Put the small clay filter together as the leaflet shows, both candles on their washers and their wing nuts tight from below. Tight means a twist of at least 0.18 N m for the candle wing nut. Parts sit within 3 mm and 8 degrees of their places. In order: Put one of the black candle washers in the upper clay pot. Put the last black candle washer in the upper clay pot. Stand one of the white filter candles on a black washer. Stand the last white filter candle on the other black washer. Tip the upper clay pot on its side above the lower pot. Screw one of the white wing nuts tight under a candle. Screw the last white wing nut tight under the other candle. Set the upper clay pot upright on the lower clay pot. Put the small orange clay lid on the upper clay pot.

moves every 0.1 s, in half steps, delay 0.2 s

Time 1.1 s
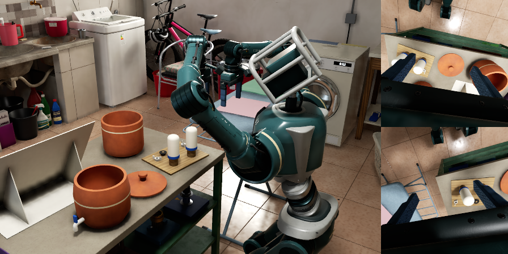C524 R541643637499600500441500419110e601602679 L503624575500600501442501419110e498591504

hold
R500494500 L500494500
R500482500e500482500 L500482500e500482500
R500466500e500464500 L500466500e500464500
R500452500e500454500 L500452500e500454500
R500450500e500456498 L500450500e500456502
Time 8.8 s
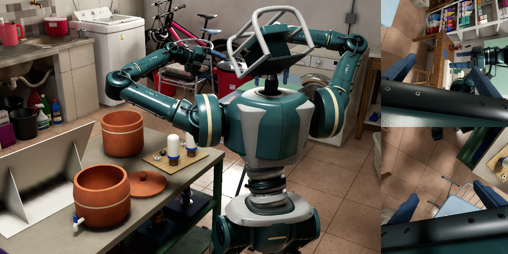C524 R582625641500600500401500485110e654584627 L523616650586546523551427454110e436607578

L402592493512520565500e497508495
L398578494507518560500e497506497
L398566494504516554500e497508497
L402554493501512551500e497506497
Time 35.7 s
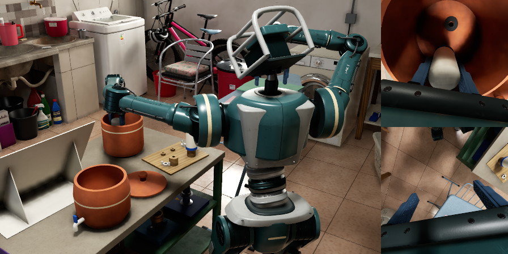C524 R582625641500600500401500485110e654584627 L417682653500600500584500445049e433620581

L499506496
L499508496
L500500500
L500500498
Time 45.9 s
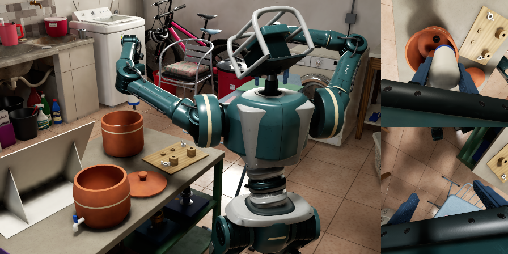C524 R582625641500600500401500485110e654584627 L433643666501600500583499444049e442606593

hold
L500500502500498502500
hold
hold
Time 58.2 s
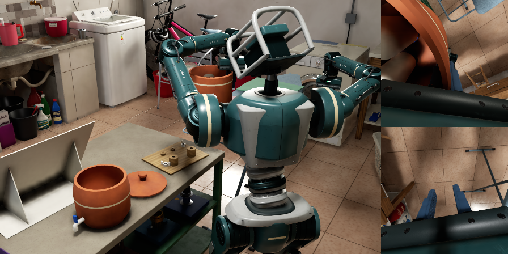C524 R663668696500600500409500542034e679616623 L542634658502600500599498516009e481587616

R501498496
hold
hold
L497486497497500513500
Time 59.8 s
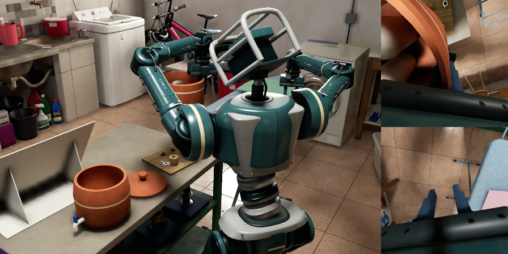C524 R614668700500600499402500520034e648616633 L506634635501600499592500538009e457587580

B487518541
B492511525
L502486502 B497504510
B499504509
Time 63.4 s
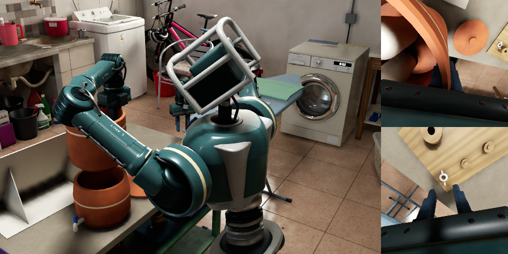C524 R491694668500600500407500463034e555625632 L436634554500600500555500583009e425587481

hold
hold
R503510495500502500500
R505524493500504500500e496500501
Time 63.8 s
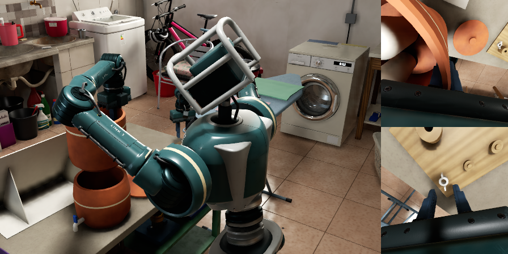C524 R491698668500600500407500463034e555626632 L436634554500600501555499583009e425587481

R507540494
R505548495502502500500
R503542497
R502524498
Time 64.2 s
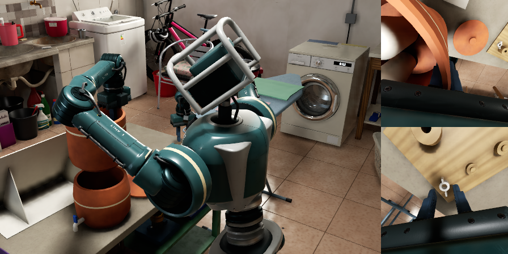C524 R492706667500600500406500465034e554627632 L436634554500600500555500583009e425587481

R502510500
hold
hold
R502498500500500500478
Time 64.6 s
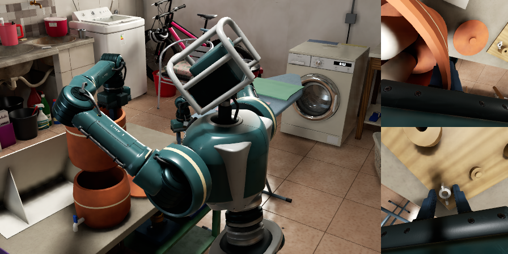C524 R492709667500600501406501465034e553628632 L436634554500600501555499583009e425587481

hold
hold
hold
hold
hold
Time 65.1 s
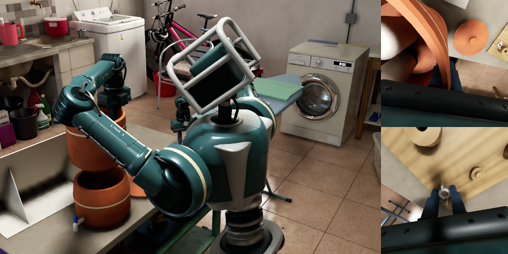C524 R492709667501600501406501465022e553628632 L436634554500600501555499583009e425587481

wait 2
R500484500 L501482496495500503500
R499468496497502503500 L501476494502500498500
R491448475486506509500 L498472492511500494500
R481436451471510517500 L496468491516500490500
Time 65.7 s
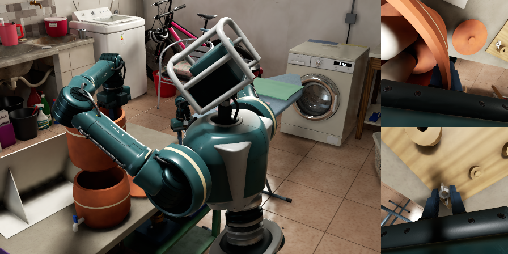C524 R491706667500600500406500466022e554627632 L436633554503600505555494583009e424588479

R467438423458514522500 L495466489518500488500
R458448401446516526500 L493466487518500488500
R451454388440516527500e514508499 L493468487520500487500
R450456386440516527500e512510499 L493468485520500487500
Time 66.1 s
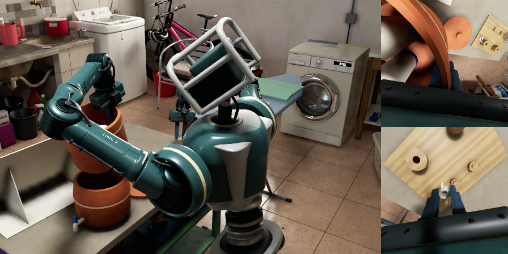C524 R486695655487597478405481475022e557626632 L435629553515597522553474580009e420591470

R451456388440514525500e510514500 L493470485520500487500
R453456389438514524500e510520500 L492470483519500486500
R454456391437514522500e506520499 L492470483521500485500
R454454391437512520500e500520500 L490474482521500485500
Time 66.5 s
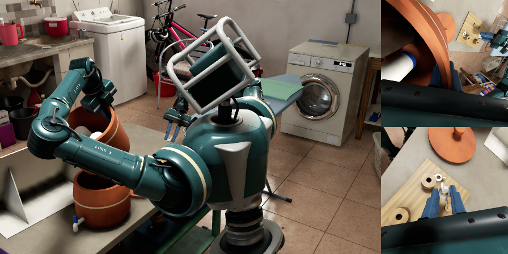C524 R475685631465574442410457500022e560629631 L433625551527587542548450572009e416597458

R454452391437510520500 L487474480523500485500
R454452393437508520500 L487476478523500485500
R456452395436506518500 L489474478523500485500
R459452396436504518500 L489476478523500485500
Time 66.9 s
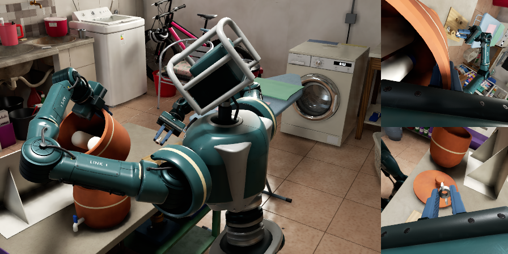C524 R464674605451530419419451531022e560635631 L431621547540569560539428558009e413608444

R459452398436502518500 L487480478525500482500
R461454404436500518500e452552494 L487482476527500482500
R469464423450498515500 L487482476527500482500
R479472443463498510500 L487482476527500482500
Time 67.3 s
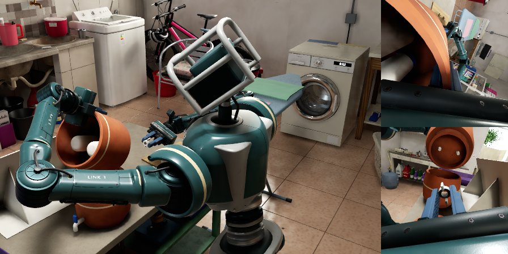C524 R454664584449484416425461553022e552645631 L428619543548550572528413541008e413618435

R489484470479500505500 L489490478525500482500
L492498481521500485500
L495516487514500491500
L501528494
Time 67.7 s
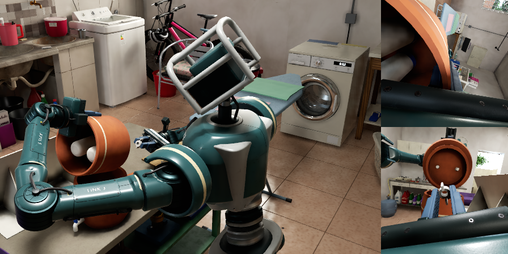C524 R451660577450467420426467559022e547651629 L425619538553529579516404524008e415626427

L503520497
hold
hold
L502488498505500497500
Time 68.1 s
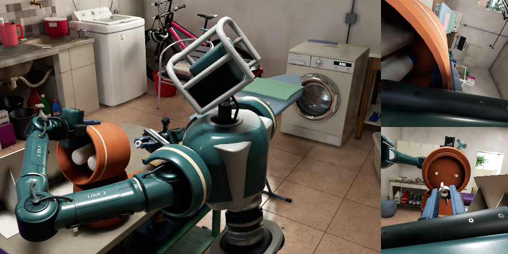C524 R451661577450467420426467559022e547651630 L424625538554528580516404523008e416629426

L502490498509500494500
hold
L503490497505500497500
hold
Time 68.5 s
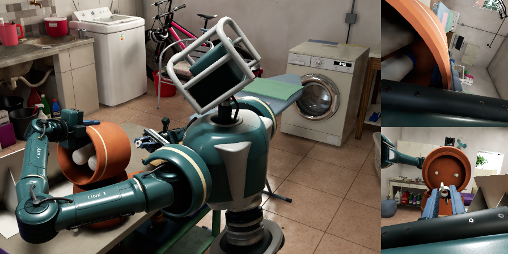C524 R451661577450467420426467559022e547651629 L424625538554524580514403520008e416630425

hold
hold
L502488500505500497500
L502490500
L500496500
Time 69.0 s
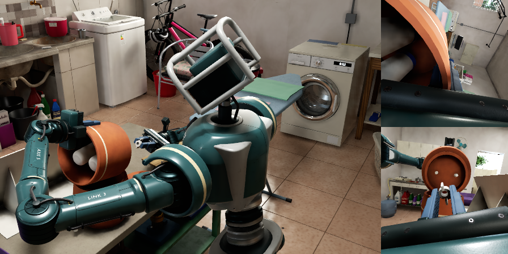C524 R451661577450467420426467559022e547651629 L424625538554524581513403520008e416630425

L500500500
L500500500
L502500500
L502500500
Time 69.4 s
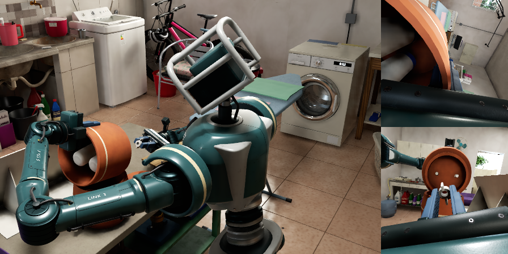C524 R451661577450467420426467559022e547651629 L424626538554523581513403519008e416631425

L502500498
L502500498
L503500497
L503500497
